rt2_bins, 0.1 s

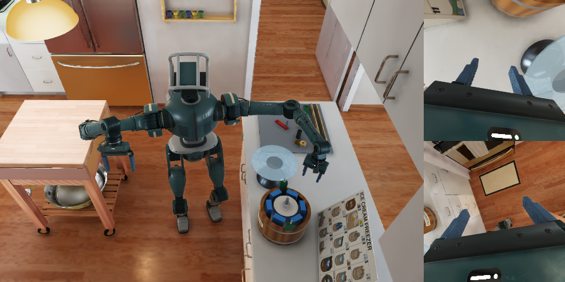R 393 -382 370, 42 0 -91, -32 -94 -15, 110. L 481 530 164, 5 -6 -100, -72 -69 0, 64. Base. Camera 1357 -176 1507, -67 14 -73, 21 98 0

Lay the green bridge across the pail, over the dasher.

0 128 128 128 128 128 128 0 128 128 128 128 128 128 108 114 133 137
